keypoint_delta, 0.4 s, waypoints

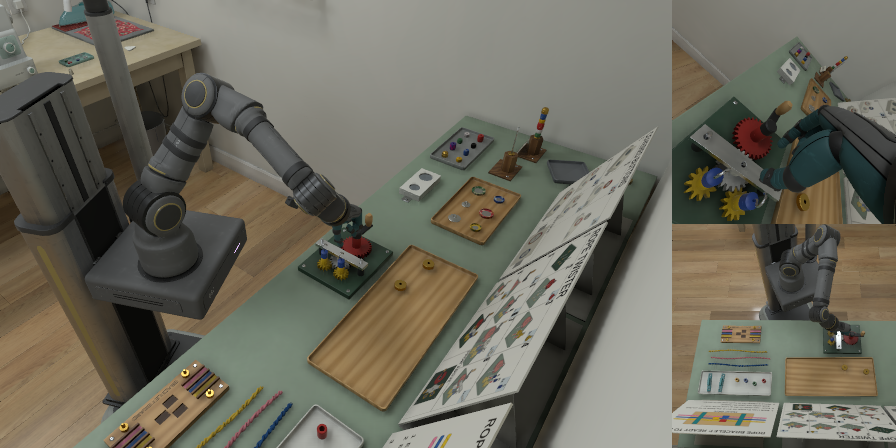R 28 726 812, 2 100 2, 67 -2 74, 19, tips 13 17 105, 13 61 106, 6 36 62. Base. Camera 826, 0 65 76, 100 0 0

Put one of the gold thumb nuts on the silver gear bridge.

R566470463487499507511499490t500498500i500502500m500500500 B500500500
